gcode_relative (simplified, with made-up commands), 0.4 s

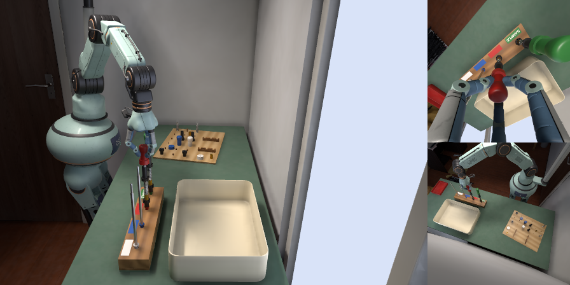R 329 -509 280, -1 -1 -100, 94 34 -1, 16, tips 0 -17 146, 14 8 145, -13 7 146. Base. Camera 528 -1519 776, 3 91 -41, 100 -2 3

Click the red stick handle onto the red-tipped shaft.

G91 G1 X0.1 Y0.0 Z6.9 A0.0 B0.0 C0.0 S17.9
